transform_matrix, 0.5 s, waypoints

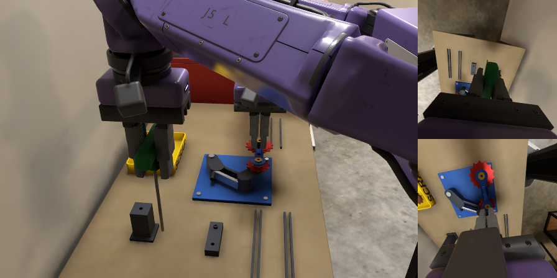R 369 -49 115, 0 0 -100, -98 18 0, 7. L 543 192 232, 0 0 -100, 98 -18 0, 21. Base. Camera 479 593 506, -2 -86 -51, -100 4 -3
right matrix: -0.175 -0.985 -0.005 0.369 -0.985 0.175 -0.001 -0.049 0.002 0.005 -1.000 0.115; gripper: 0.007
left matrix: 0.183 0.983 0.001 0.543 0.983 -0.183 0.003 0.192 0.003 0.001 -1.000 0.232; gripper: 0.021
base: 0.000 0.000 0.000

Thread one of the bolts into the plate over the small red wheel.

right matrix: -0.175 -0.985 0.000 0.368 -0.985 0.175 0.005 -0.049 -0.005 0.001 -1.000 0.087; gripper: 0.000
left gripper: 0.000
